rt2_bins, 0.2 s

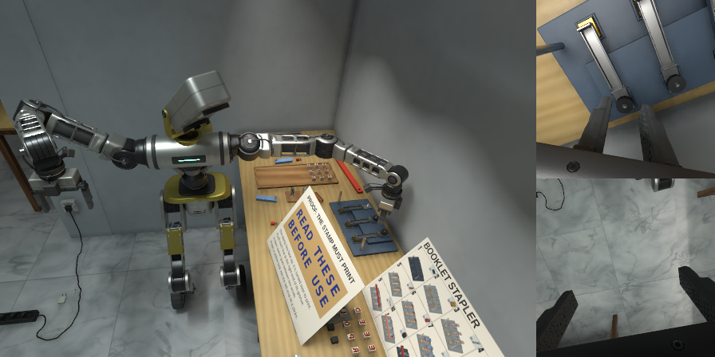R 317 -340 324, 0 0 -100, 0 100 0, 110. L 290 711 115, 0 1 -100, -80 60 0, 30. Base. Camera 1097 106 1009, -77 14 -63, 16 99 4

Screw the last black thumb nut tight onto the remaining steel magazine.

0 128 128 128 128 128 128 0 116 104 149 128 128 128 186 128 128 128
